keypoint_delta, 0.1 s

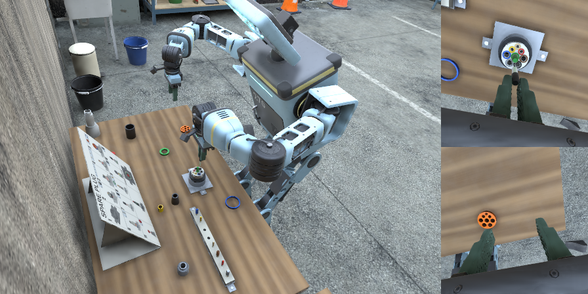R -165 788 1221, 0 100 0, -41 0 91, 58. L -5 809 830, 0 100 -1, -44 1 90, 9. Base. Camera 954, 6 67 74, 100 -8 0

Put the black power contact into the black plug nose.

R500500500 L499503505502499496498500504 B500500500
